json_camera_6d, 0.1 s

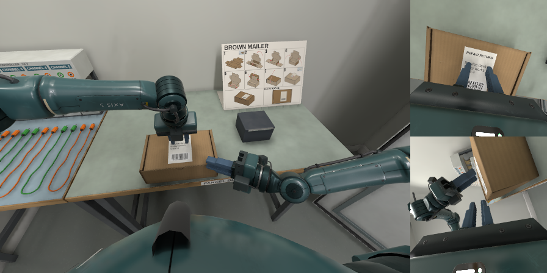R 17 76 446, -92 -21 34, 6 77 63, 12. L -84 11 518, -5 48 87, 99 -7 10, 34. Base. Head -8 46. Camera 1332, 0 -70 -72
{"right": {"position": [0.017, 0.076, 0.446], "rotation": [0.398, -0.598, 0.696, 0.057, 0.773, 0.632], "gripper": 0.012}, "left": {"position": [-0.084, 0.011, 0.518], "rotation": [-0.111, -0.872, 0.476, 0.993, -0.075, 0.095], "gripper": 0.034}, "base": [0.000, 0.000, 0.000], "head": [-0.148, 0.798]}

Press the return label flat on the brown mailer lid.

{"right": {"position": [0.060, 0.070, 0.438], "rotation": [0.342, -0.616, 0.709, 0.072, 0.770, 0.634], "gripper": 0.012}, "left": {"position": [-0.084, 0.028, 0.523], "rotation": [-0.111, -0.870, 0.480, 0.993, -0.074, 0.097], "gripper": 0.034}, "base": [0.000, 0.000, 0.000], "head": [-0.148, 0.797]}
